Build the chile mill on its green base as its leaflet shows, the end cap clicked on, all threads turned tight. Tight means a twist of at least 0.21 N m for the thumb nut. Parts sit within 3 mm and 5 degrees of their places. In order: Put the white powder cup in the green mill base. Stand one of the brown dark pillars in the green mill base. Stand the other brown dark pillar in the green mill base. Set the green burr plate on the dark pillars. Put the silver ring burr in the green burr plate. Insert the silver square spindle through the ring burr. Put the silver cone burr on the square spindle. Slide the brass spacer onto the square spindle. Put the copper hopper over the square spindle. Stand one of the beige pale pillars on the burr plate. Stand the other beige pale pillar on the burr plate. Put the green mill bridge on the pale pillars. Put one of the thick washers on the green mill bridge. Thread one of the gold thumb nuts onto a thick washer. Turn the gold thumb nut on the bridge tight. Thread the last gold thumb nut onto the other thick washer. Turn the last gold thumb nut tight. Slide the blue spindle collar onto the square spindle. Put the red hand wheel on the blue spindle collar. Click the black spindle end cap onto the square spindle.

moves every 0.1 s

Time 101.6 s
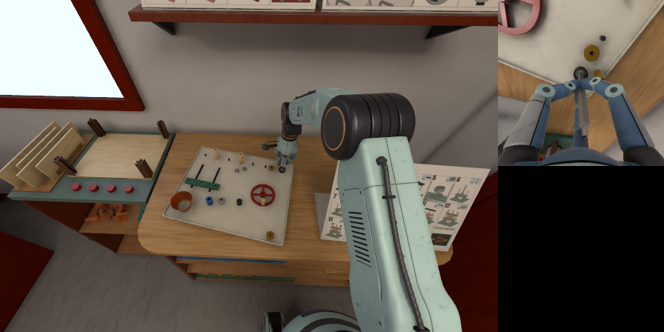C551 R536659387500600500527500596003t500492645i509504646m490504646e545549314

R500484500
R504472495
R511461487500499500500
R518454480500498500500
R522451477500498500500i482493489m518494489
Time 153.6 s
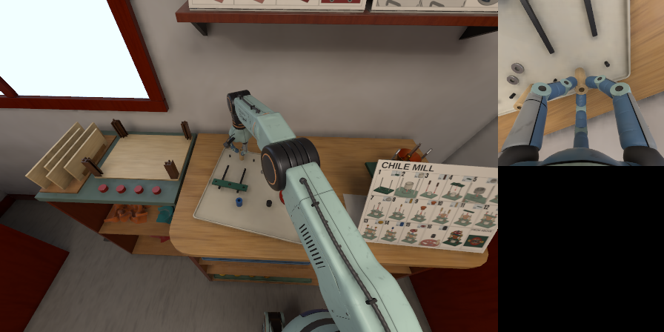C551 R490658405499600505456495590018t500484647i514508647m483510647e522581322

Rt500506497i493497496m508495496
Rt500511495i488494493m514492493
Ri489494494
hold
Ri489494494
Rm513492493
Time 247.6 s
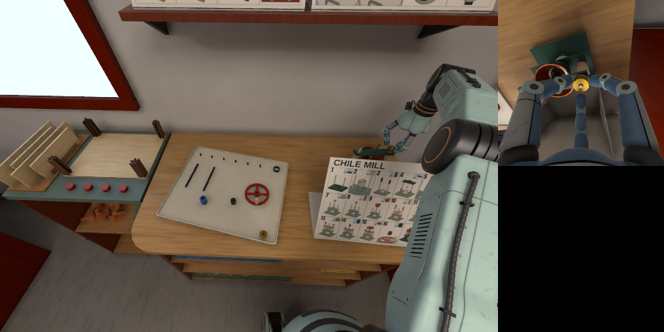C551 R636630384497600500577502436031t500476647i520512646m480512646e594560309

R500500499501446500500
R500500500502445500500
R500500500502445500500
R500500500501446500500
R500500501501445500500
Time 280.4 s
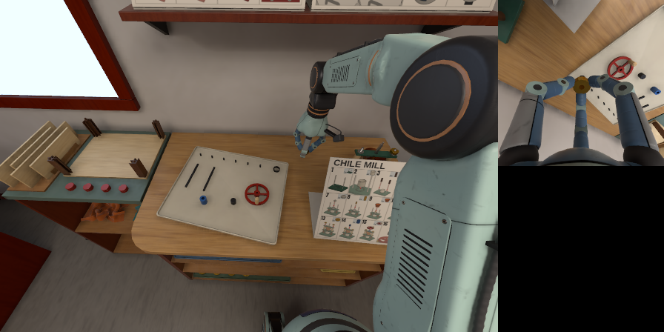C551 R550620372498600498402498481020t500481646i518511647m487508646e552524292

R556489524501474500500
R559493517501475500500
R560497511501475500500
R560499508501475500500
R560500507500476500500
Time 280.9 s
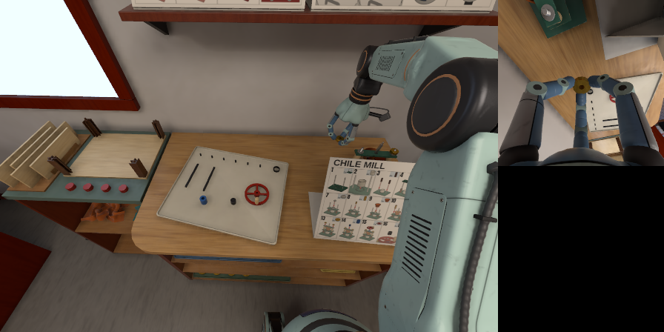C551 R582617381497600499422497438020t500481646i518511647m487508646e566532300

R558501506500478500500
R552504505501480500500
R536508503501486499500
R519511502500492499500
R507507501
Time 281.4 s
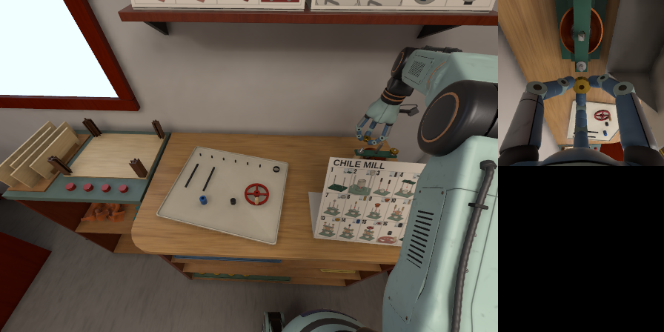C551 R604619383497600498443497418020t500481646i518511647m487508646e577541304

hold
hold
hold
R499506499501500498500
R499511498502500496500
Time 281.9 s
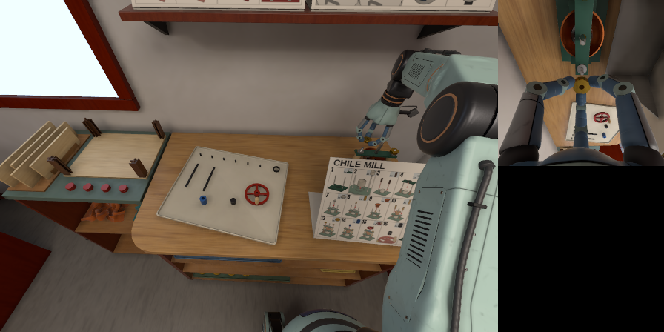C551 R606622383498600499445498417020t500481646i518511647m487508646e577541304

R499512498
R500511499
R501507500
hold
hold
R499500500
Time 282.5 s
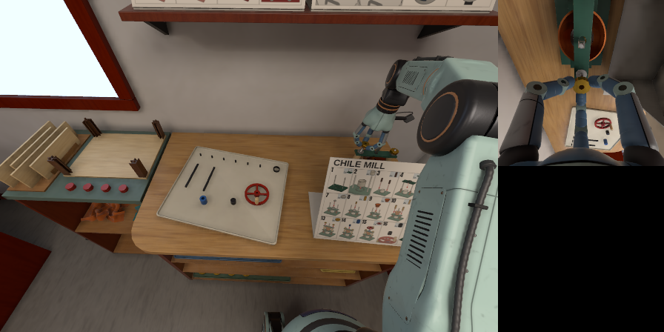C551 R606626383501600500445500417020t500481646i518511647m487508646e576540304

hold
R500503501499500500500
R500505500498500499500i480491490m516496492
R500505500
R500504501
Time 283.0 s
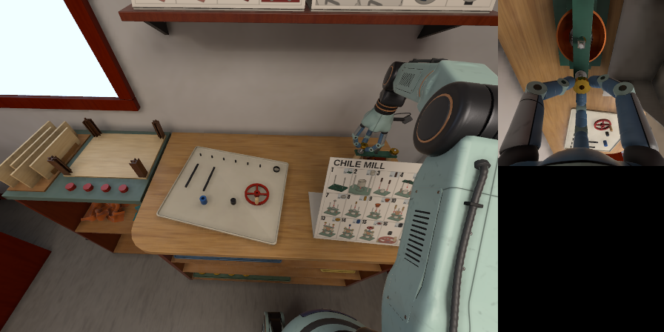C551 R605628383502600498445499417020t500481646i517511647m487508646e576541305

R500505500
R500506500
R500508500
R500510500
R500507500
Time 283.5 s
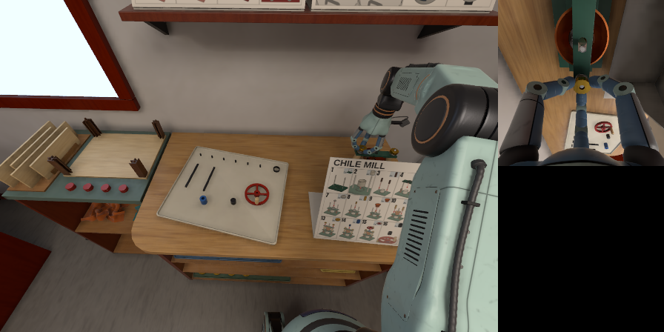C551 R606632383502600498445499417020t500482646i517511647m487508646e576543306

hold
hold
R500502500501524500500
R500502501501549499500
R500502501501558499500
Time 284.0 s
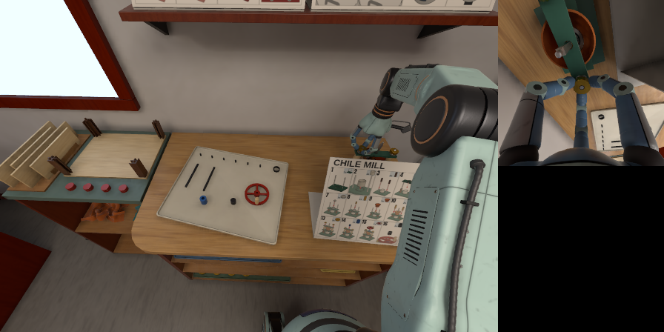C551 R606632383502600498413501450020t500481646i518511647m487509646e576543306

R501502501502559499500
R501502500502559499500
R501501500502560500500
R501501500502560500500
R501501500501559499500
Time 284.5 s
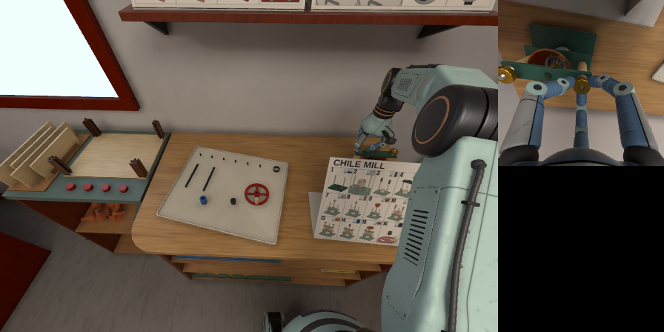C551 R607632383502600499417502556020t500481646i517511647m487509646e577543306

R501501499501559499500
R501501499502560499500
R501501499502560499500
R500501498502559500500
R500501498502559500500
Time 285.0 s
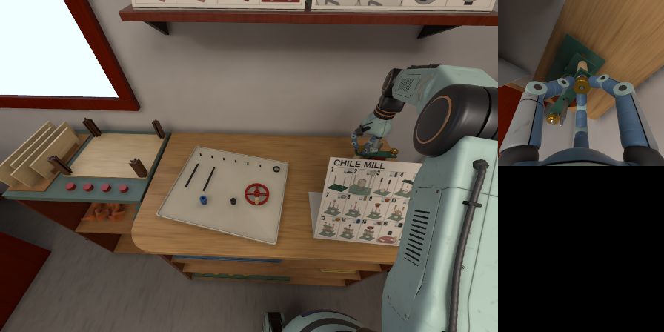C551 R607632383502600499513501599020t500482646i517511647m487509646e577542306

R500501499502559499500
R499501499502559499500i480490489
R499501499502559499500
R499501499502559500500
R499501499502559500500
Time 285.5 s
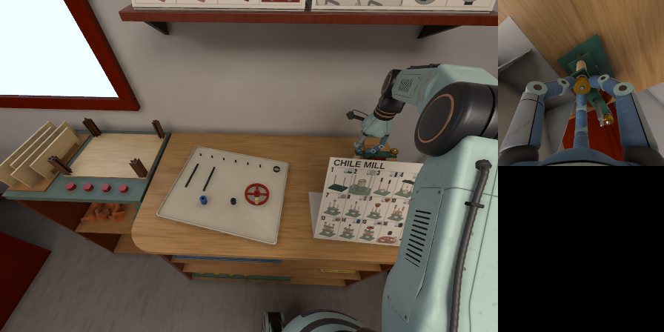C551 R607632382503600499595498532020t500482645i517511647m487509646e576541305

R499500499502559500500
R498500500502559500500
R498501500502558499500
R498501500502559499500
R499500501502559500500
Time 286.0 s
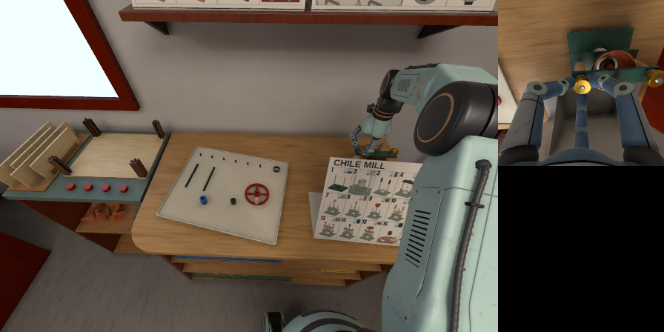C551 R606632382503600499571497429020t500482645i518511647m487509646e576541305

R499500501502559500500
R499501501502559500500t500510496
R499501501502555500500
R499500501501534500500
R499500500501512500500
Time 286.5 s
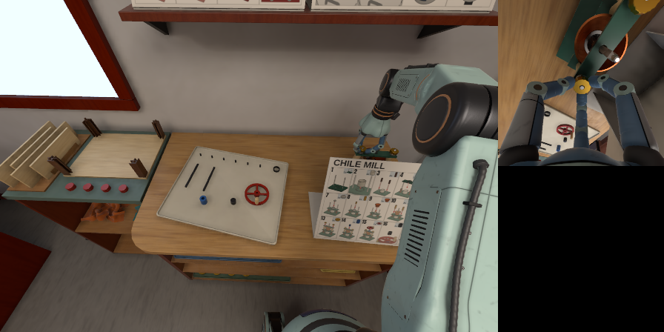C551 R606632383503600499493499400020t500482646i518511647m487509646e576541305

hold
R500500500500500500500
Ri478491488
hold
Rt500508497i483493492m512496495
Rt500503499i494497498m504499499
Rt500499500i501500500m499501500
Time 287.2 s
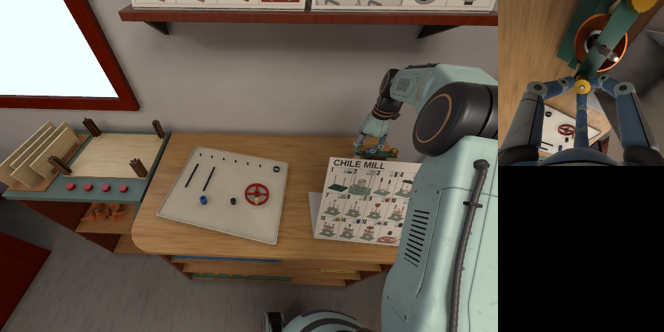C551 R606632383503600499492500400022t500481646i518511647m487509646e576541305

R499501500t500497500i503501500m498502500
Rt500495500i504502500m496503500
Rt500492500i505503499m491505500
Rt500495500i504502499m492503500
Ri501500499
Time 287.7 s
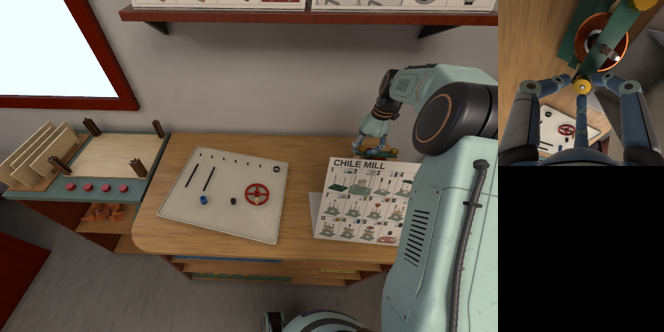C551 R605632383503600499492499400037t500473646i524514646m478513646e576541305

R501499500
R502497500i499499500
R503494500500496500500
R501493500499477500500
R500494500498457500500
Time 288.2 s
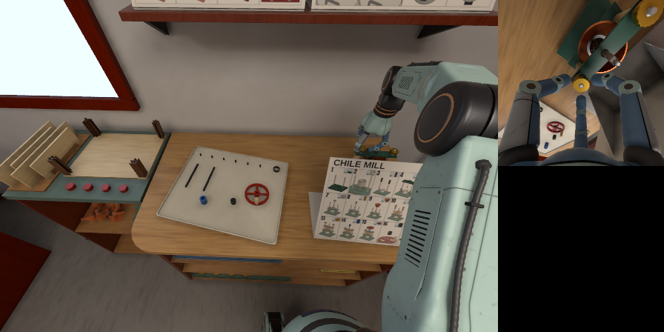C551 R606630383503600499516499401037t500473646i523513646m477514646e576541305

R499497500498448500500
R500499500498446500500
R500500500498445500500
R500500500498445500500
R500500500498446500500
